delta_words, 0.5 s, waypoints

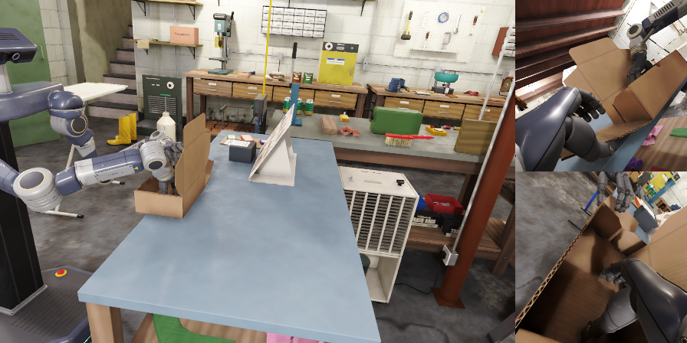R -258 558 1028, 6 100 1, 21 -2 98, 88, tips 15 -6 125, 21 97 126, 4 98 125, -13 100 121, -28 99 105. L -284 527 1281, 48 63 -61, -39 78 49, 48, tips 16 -14 125, 21 -77 125, 4 -77 125, -12 -78 122, -27 -80 109. Base. Camera 575, 3 38 92, 100 -7 0

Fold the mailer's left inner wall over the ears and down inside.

R down 12 near 1 tipnear 1 tipleft 1 close 15t500507501i500499500m500499500r500500500l499500500 L up 49 near 16 tipaway 3 cw 21 tipleft 2 close 3t498496499i500500500m500501500r500500500l500500500 B500500500
